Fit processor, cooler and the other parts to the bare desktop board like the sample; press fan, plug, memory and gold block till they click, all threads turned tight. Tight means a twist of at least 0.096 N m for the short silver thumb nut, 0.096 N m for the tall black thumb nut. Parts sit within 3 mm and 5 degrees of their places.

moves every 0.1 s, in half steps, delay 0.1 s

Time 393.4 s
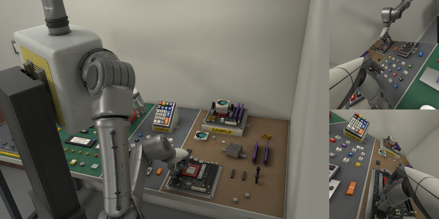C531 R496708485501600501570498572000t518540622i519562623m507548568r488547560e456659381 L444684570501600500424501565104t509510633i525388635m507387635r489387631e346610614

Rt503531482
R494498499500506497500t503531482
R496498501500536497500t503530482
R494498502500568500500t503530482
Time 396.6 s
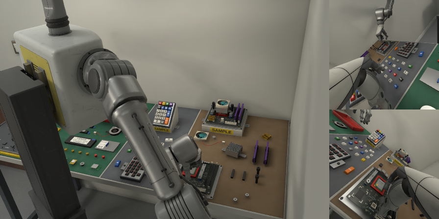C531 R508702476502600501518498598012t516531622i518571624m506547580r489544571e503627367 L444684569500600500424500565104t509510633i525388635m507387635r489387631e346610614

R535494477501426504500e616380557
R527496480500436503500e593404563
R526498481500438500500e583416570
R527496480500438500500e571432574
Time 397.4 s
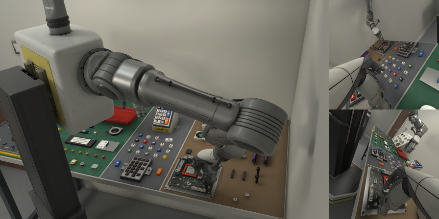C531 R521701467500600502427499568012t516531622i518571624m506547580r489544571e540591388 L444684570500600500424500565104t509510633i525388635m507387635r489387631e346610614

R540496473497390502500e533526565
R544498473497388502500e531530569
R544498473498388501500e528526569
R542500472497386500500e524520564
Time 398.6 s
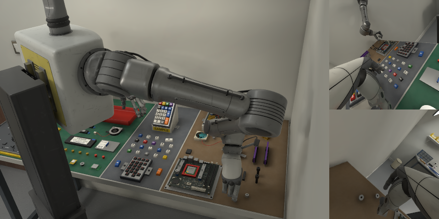C531 R545708451499600498483498402012t516531622i518571624m506547580r489544571e550601414 L444684570500600500424500565104t509510633i525388635m507387635r489387631e346610614

R500508500
R499504498
hold
R499500498
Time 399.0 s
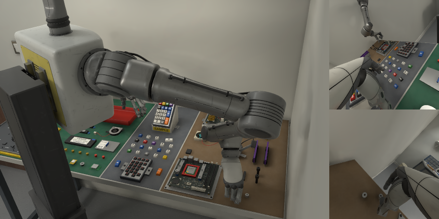C531 R546711451500600498491498400012t516531622i518571624m506547580r489544571e550602415 L444684570500600500424500565104t509510633i525388635m507387635r489387631e346610614

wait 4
R496498501
hold
hold
hold
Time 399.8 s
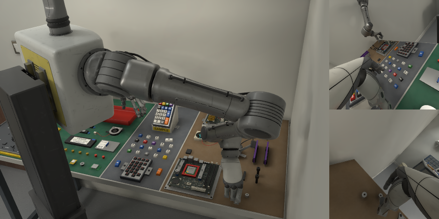C531 R546711451500600498491498400012t516531622i518571624m506547580r489544571e550603415 L444684570500600500424500565104t509510633i525388635m507387635r489387631e346610614

R499508498
R500516500
R499520498
R498518501
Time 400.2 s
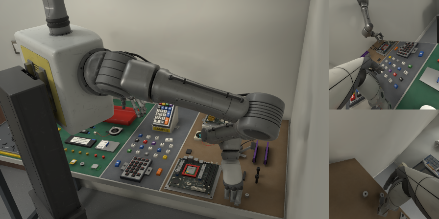C531 R546714451500600498490498400012t516531622i518571624m506547580r489544571e550605416 L444684570500600500424500565104t509510633i525388635m507387635r489387631e346610614

R497516500499500498500
R499510498t500501500i500498500
R499504498500500500500t501504500i500495500
hold
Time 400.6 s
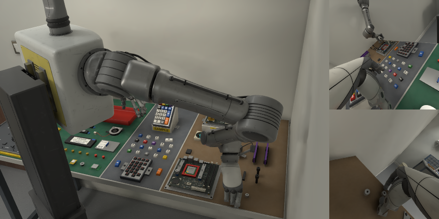C531 R546716451500600497490497400012t517531622i518570624m506547580r489544571e549606417 L444684570500600500424500565104t509510633i525388635m507387635r489387631e346610614

Rt500504500i500495500
Rt501504501i501495500
Rt501504501i501495500
Rt501504500i501495500
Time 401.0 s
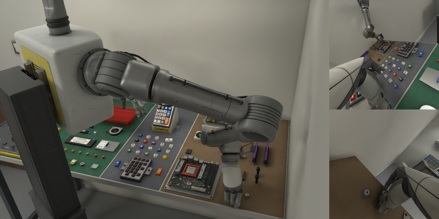C531 R546716451500600497490498401004t517536622i518567624m506547580r489544571e549606417 L444684569500600500424500565104t509510633i525388635m507387635r489387631e346610614

Rt501505500i500495500
Rt501505500i500494500
Rt500502499i500497498
Rt500504498i501494497m500500498r500500498
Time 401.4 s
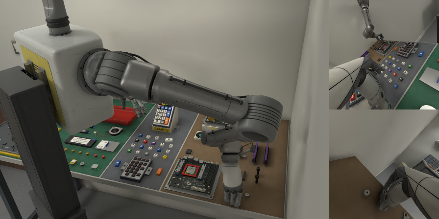C531 R546716450500600497490497401000t518540623i518566625m507547580r489544571e549606417 L444684569501600500424500565104t509510633i525388635m507387635r489387631e346610614

Rt500506497i501492496m500500496r500500497
R497498502t500506497r500500497
R491486509500496500500t500506498m500500497r500500497
R481468519500490500500t500506498m500500497r500500497
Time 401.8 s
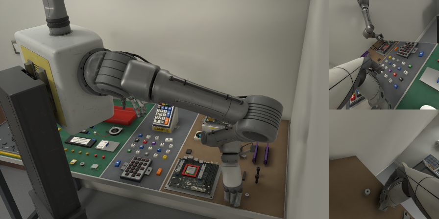C531 R546716451500600498491498400000t518540622i519564623m507547576r489544568e549606417 L444684570500600500424500565104t509510633i525388635m507387635r489387631e346610614

R462448540500480500500t500506498m500500497r500500497
R445438560500470500500t500507498m500500497r500501497
R427438580500460500500t500507498m500500497r500501497
R415446594500454500500e511512591
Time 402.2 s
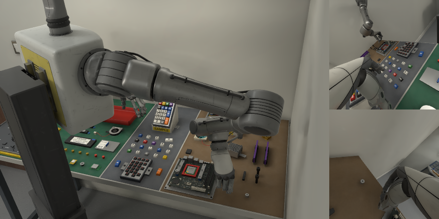C531 R538706460500600498507498400000t518540622i519564623m507547572r489544564e551604420 L444684569500600500424500565104t509510633i525388635m507387635r489387631e346610614

R408464604500450500500t500506498m500500497r500501497e513504637
R406484605500450500500t500506498m500501497e505498670
R413498598500452500500t500506498r500501498e491496675
R420506588498456501500t500507498m500501499r500501499e476498664
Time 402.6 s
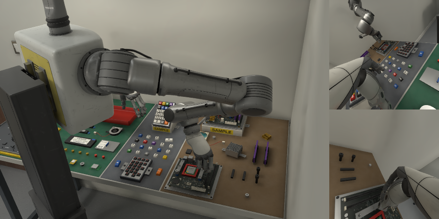C531 R517700484502600498544498410000t518540622i519564623m507548568r489546560e552605454 L444684570500600500424500565104t509510633i525388635m507387635r489387631e346610614

R428512577498460501500t500507498e465500646
R433516571501464502500t500507498e460510618
R444516558501470502500t500507498e461520585
R457514546501478502500t500506498e465510570
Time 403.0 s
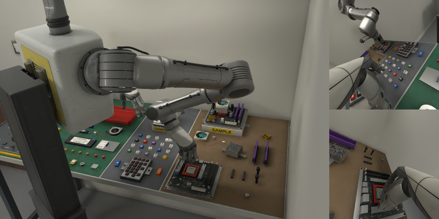C531 R504703499502600498566497425000t518540622i519564623m507548568r489546560e544607479 L443684570500600500424500565104t509510633i525388635m507387635r489387631e346610614

R476512525501486502500t500507497e476494552
R491510509t500507497e488490528
R499506498t500507498e495494511
R499504496t500506498
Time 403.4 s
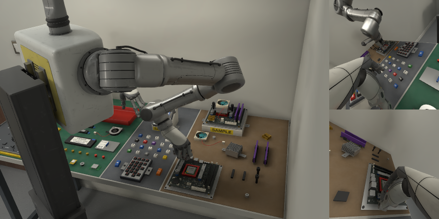C531 R501705503502600498570498429000t518540622i519564623m507548568r489546560e541607486 L444684570501600500424501565104t509510633i525388635m507387635r489387631e346610614

Rt500506498
R500500497t500506498
Rt500506498
Rt500507498
Rt500507498
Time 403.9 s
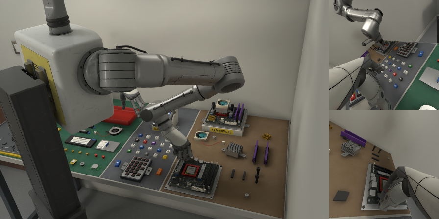C531 R501706502501600498570498429000t518540622i519564623m507548568r489546560e541606487 L443684570501600500424501565104t509510633i525388635m507387635r489387631e346610614

Rt499507498
Rt499507497
Rt499507497
Rt499507497i501494498
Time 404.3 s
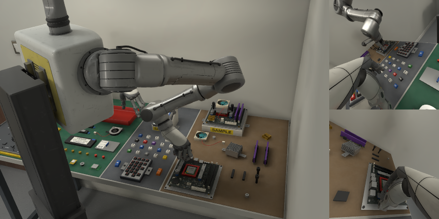C531 R501706502501600499570498429000t518540622i519564623m507548568r489546560e541606487 L444684570501600500424501565104t509510633i525388635m507387635r489387631e346609614

R502500496t499506498
Rt499506498
Rt499506498i501493497
Rt499506497
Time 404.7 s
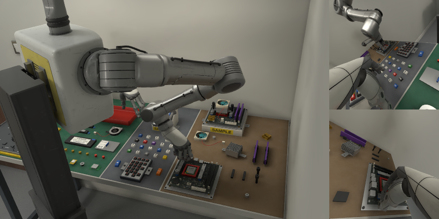C531 R501706502501600498570498429000t518540622i518565624m507548568r489546560e541606487 L444684570501600500424501565104t509510633i525388635m507387635r489387631e346609614

Rt499506497
R498500497t499506498
R496502498500500497500t499506498
R496506498t499506498
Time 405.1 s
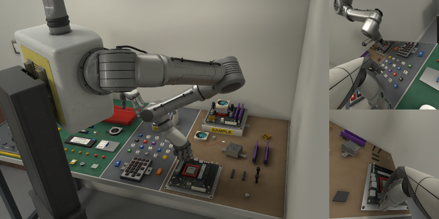C531 R501706502502600498570498429000t518540622i519565624m507548568r489546560e541606487 L444684570501600500424501565104t509510633i525388635m507387635r489387631e346609614

R497512500t499506498
R499512498t499506498
R500508497t499506498
Rt499506498
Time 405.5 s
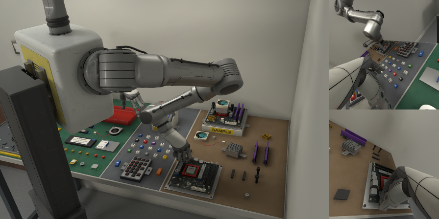C531 R500708503503600499570497429000t518540622i519564623m507548568r489546560e539609487 L444684570501600500424501565104t509510633i525388635m507387635r489387631e346609614

Rt499507498
Rt499507498
Rt499507498
Rt499507498i501494498
R500500497500526500500t500511496i502491496r500500501
R500498497500572500500t500513495i502489495
R502498499501610502500t500513495i502489495
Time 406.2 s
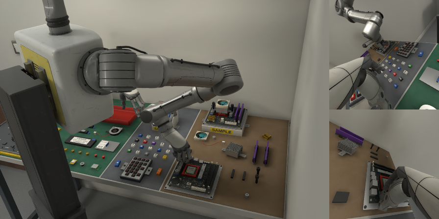C531 R500708503503600498553497416000t518540622i519563623m507548568r489546561e540609485 L443684570501600500424501565104t509510633i525388635m507387635r489387631e346610614

R502498499501622502500t500513495
R502498499501624502500t500513495r500500499
R502498499501624502500t500513495
R503498498501624502500t500513495
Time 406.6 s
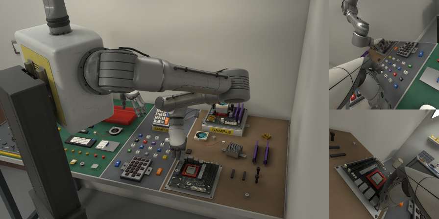C531 R500708503501600498481498402000t518540622i519563623m507548568r489546560e544612475 L444684570501600500424501565104t509510633i525388635m507387635r489387631e346610614

R503498498501624502500t500513495
R505498496501626502500t500513495e520502389
R504498495501626502500t500513495
R504498495503624500500t500513495
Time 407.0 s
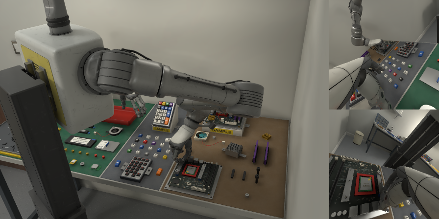C531 R501708503499600498412498452000t518540622i519564623m507548568r489546560e549613454 L444684570501600500424501565104t509510633i525388635m507387635r489387631e346609614

R504502492503624500500t500513495
R502502493503624500500t500513495
R502498493503622500500t500512495
R500498493503618500500t499512495i502488494
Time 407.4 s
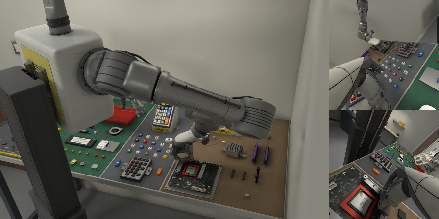C531 R502708503499600499411499545000t518541622i519565624m507548568r489546560e548614422 L444684570501600500424501565104t509510633i525388635m507387635r489387631e346609614

R498500494504614499500t499511495
R496498495504614499500t499511495
R495498496504616499500t499512495e331644373
R495498496505618496500t499512496
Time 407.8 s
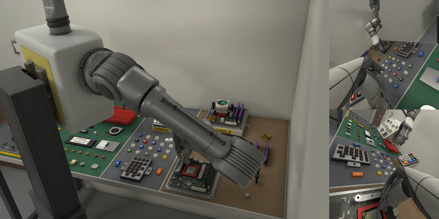C531 R502708502498600500461499592000t518541622i519564623m507548568r489546560e534628402 L444684570501600500424501565104t509510633i525388635m507387635r489387631e346609614

R496498495504622495500t499512495
R498498497502626496500t499512495
R498498497500628497500t499512495i502488495
R498498497499628496500t499512495e269602584
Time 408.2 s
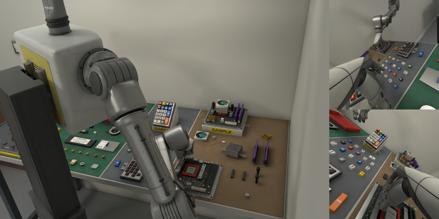C531 R501708502499600502543498590000t518541622i519564623m507548568r489546560e492657389 L444684569501600500424500565104t509510633i525388635m507387635r489387631e346609614

R498498497499626496500t499512495
R496498498498626497500t499512495e349550629
R496498498496626498500t499512495e420534632
R497498500498624497500t499512495e442524641
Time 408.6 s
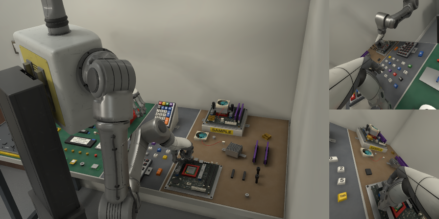C531 R501708502501600502597499524000t518541622i519564624m507548568r489546560e451673409 L443684570501600500424501565104t509510633i525388635m507387635r489387631e346610614

R499498498498620497500t499512495e456516643
R497498500497608500500t499509497i501492497e493510624
R497496500497572500500t500503499i500498499e524504577
R502496499497522500500t500501500i500501500
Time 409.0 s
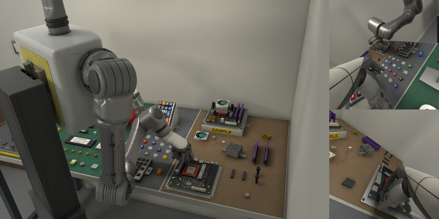C531 R500708502502600500586498448000t518540622i519563624m507548568r489546560e444677434 L443684570501600500424501565104t509510633i525388635m507387635r489387631e346610614

R504496495499456498500t500499500i500501500e547502446
R505494494500406500500i500501500
R504494495500380500500i500501500e606482354
R502496496500374500500t500500499i500502500
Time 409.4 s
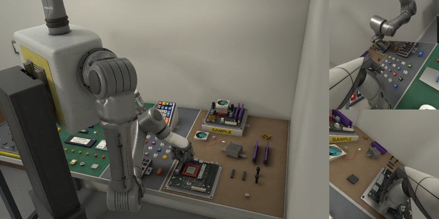C531 R501708502503600499598497482004t517537623i519565624m507548568r489546560e453677427 L443684570501600500424501565104t509510633i525388635m507387635r489387631e346610614

R503498498501374502500t500500499e645442363
R502498499501374502500
R500496500501374502500e676400402
R500496500502374503500
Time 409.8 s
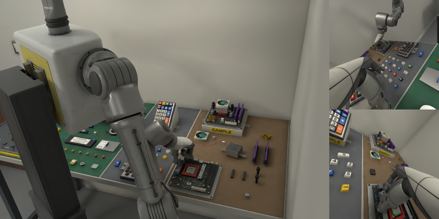C531 R501708502503600500569498572006t517536622i519567624m507548568r489546560e489662396 L444684570501600500424501565104t509510633i525388635m507387635r489387631e346610614

R500496500502374503500
R497496500502374503500e690354506
R497496500502376503500m500500501r500500501
R502496499501380504500e656358575
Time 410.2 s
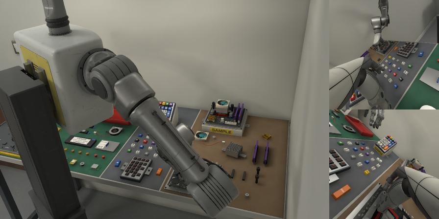C531 R501708503502600501500499600005t517536622i519567624m507548568r489546560e517642393 L444684569500600500424500565104t509510633i525388635m507387635r489387631e346610614

R502494499501390504500e619382589
R497494500501398504500t500499500m500499504r500498503e600394610
R497494500500402503500m500499507r500499506e595386641
R498494501498400501500r500499506e579392663
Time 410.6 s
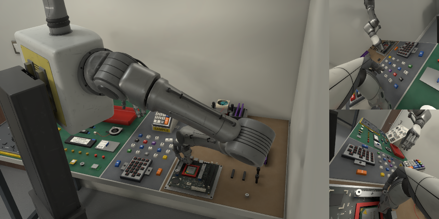C531 R501708502500600502431499573005t517536622i519567624m507548571r489545563e542619409 L444684570500600500424500565104t509510633i525388635m507387635r489387631e346610614

R501494502498396501500m500500505r500499505
R496494501497388502500
R493494500497378502500
R492494499497374502500m500500501
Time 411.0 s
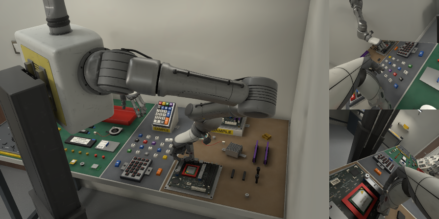C531 R502708503499600501400499507006t517535622i519568624m507547577r489544569e553603438 L444684570500600500424500565104t509510633i525388635m507387635r489387631e346610614

R492496499498374501500r500500501
R494498499497374500500m500500501e476502631
R496498498497374500500t500499501m500500501
R497498500499374498500r500500501e465494619
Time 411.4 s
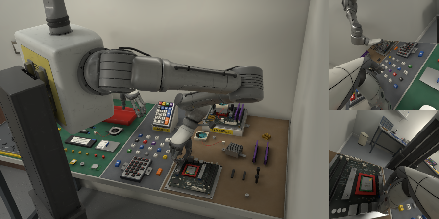C531 R501708502498600499431499428006t517535622i519567624m507547578r489544569e551604462 L444684570500600500424500565104t509510633i525388635m507387635r489387631e346610614

R496498498499374498500
R498498497499374498500m500500501
R498498494499374498500t501502500i500498500m500500502r500500501
R499500496499374498500t501506500i500495500e461490575
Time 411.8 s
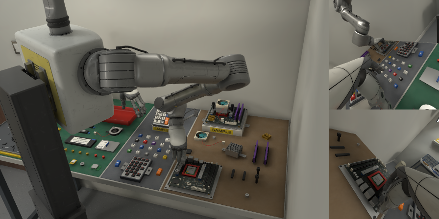C531 R501708502500600498521498402006t517535623i519567624m507547579r489544571e543602486 L443684570501600500424501565104t509510633i525388635m507387635r489387631e346610614

R499500496500382497500t500501500i500495500
R498500497500422500500i500495500
R496500495500468500500i501494500
Rt501505498i501497498
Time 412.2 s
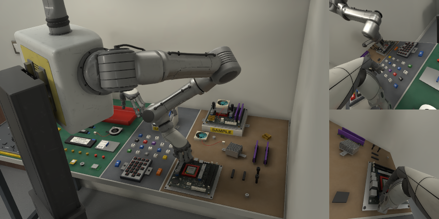C531 R501708502501600498570498428004t517535623i519563625m507547580r489544571e538601494 L443684570501600500424501565104t509510633i525388635m507387635r489387631e346610614

Rt501510497i501493496m500500497r500500498
R498500497500508500500t502515495i502489493r500500497
R498498497500548500500t502516494i503487492m500500496r500500497
R499498498500592500500t502516495m500500497r500500497
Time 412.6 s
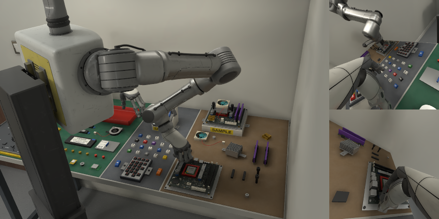C531 R501708502502600498566498425001t517537622i519561623m507547577r489544569e538601494 L444684570501600500424501565104t509510633i525388635m507387635r489387631e346610614

R500498500500618500500t501515494m500500497r500500497
R502498499501622502500t501514495m500500497r500500497
R502498499501624502500t502514494i500487493m500500497r500501497
R502498499500624500500t502515495m500500497r500501497e536506410
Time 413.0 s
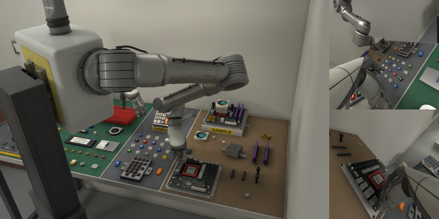C531 R500708503500600498481498402000t518538622i521561623m507547573r489544564e545604479 L444684570501600500424501565104t509510633i525388635m507387635r489387631e346610614

R502498499500624500500
R503498498501624502500t502515495i501487494m500500497r500501497e531500393
R503498498503624500500
R502498496503624500500
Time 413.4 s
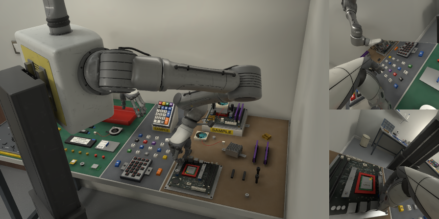C531 R501708503499600498418498442000t518538622i519562623m507547570r489546561e550605464 L444684570501600500424501565104t509510633i525388635m507387635r489387631e346610614

R502500496503624500500t502514494m500501498r500501499e513498375
R504500495503624500500
R504500495503616500500
R502498496504610502500e470546356
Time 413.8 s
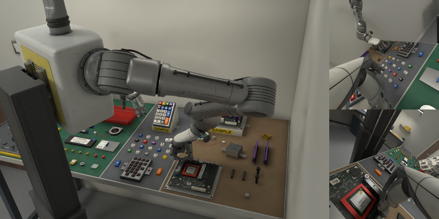C531 R501708503499600499403500525000t518539622i519562624m507548568r489547560e553604440 L444684570501600500424501565104t509510633i525388635m507387635r489387631e346610614

R499498496504604502500
R499498496504600499500
R498498497504600499500e381630354
R498500497503606498500
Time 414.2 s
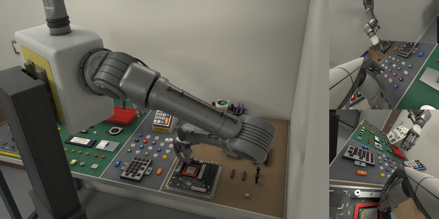C531 R501708503499600500443499582000t518539622i519562624m507548567r489547560e544617411 L444684569501600500424501565104t509510633i525388635m507387635r489387631e346609614

R499500496503612498500
R499498496502618496500
R499498496502624496500
R499498496501626494500
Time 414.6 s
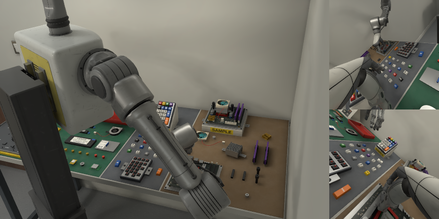C531 R501708503499600502529499596000t518538622i519562624m507548567r489547560e500653390 L444684569501600500424500565104t509510633i525388635m507387635r489387631e346610614

R499498496501626494500e277614561
R499498496499626496500
R499498496498626497500e325568623
R498500497498626497500e377548634
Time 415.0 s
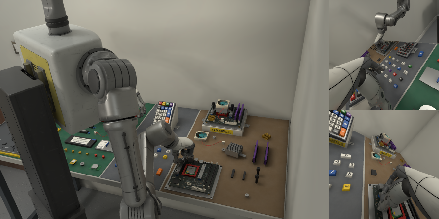C531 R501708502500600502587499549000t518538622i519562624m507548567r489547560e468669400 L443684570501600500424501565104t509510633i525388635m507387635r489387631e346610614

R498498497498626497500e407532644
R498498497499622498500e421518649
R498498497497614500500t501512496i502489494e464510635
R498498497497578500500t501505498i501496498e506504587
